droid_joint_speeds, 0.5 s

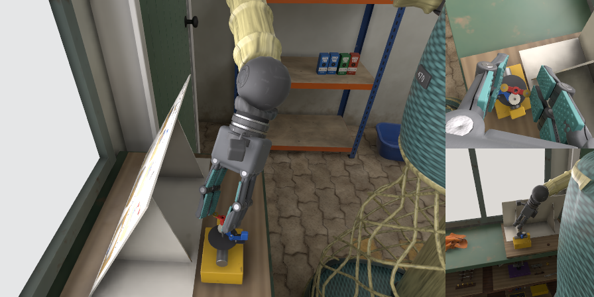R joints 99 11 72 118 63 48 52, 552 275 169, 22 50 -84, 92 -39 1, 41. Torso joints 748. Camera 482 617 580, 15 -78 -61, -98 -19 0

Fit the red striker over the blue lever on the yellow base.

[-0.01, -0.01, -0.01, -0.01, -0.01, -0.01, 0.00, 0.71, 0.000]
